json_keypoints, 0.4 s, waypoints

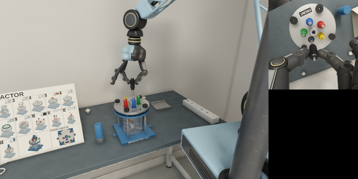R 491 349 278, 3 8 -100, 26 96 8, 16, tips 0 -20 175, 30 95 176, 0 20 177, -30 97 176. Base. Camera -278 473 535, 92 -15 -37, -18 -98 -4
{"arm": {"points": [487.0, 340.2, 397.3, 486.1, 332.0, 276.2, 495.4, 366.8, 279.2], "thumb": [0.0, -19.9, 175.1], "index": [30.3, 95.0, 175.9], "middle": [0.0, 19.6, 176.9], "ring": [-30.3, 97.1, 175.8]}, "base": [0.0, 0.0, 0.000]}

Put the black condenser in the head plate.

{"arm": {"points": [488.0, 340.6, 368.2, 487.9, 338.3, 247.7, 493.4, 358.9, 249.2], "thumb": [0.0, 1.8, 166.0], "index": [30.3, 95.2, 175.9], "middle": [0.0, -13.2, 161.0], "ring": [-30.3, 97.4, 175.7]}, "base": [0.1, 0.0, 0.000]}
